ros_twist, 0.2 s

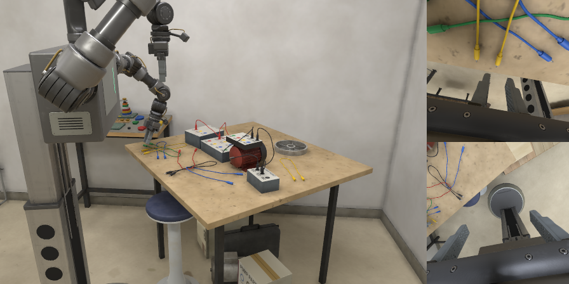R 312 55 524, 0 0 -100, 0 -100 0, 110. L 178 632 77, -36 -22 -91, 43 -90 4, 28. Base. Camera 367 -1183 709, 10 94 -34, 99 -10 0

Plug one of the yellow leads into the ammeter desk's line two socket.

right_twist: {linear: {x: 0.000, y: 0.000, z: 0.000}, angular: {x: 0.00, y: 0.00, z: 0.00}}
right_gripper: {position: 0.110}
left_twist: {linear: {x: -0.003, y: -0.001, z: -0.023}, angular: {x: 0.04, y: 0.09, z: 0.02}}
left_gripper: {position: 0.028}
cmd_vel: {linear: {x: 0.000, y: 0.000}, angular: {z: 0.00}}
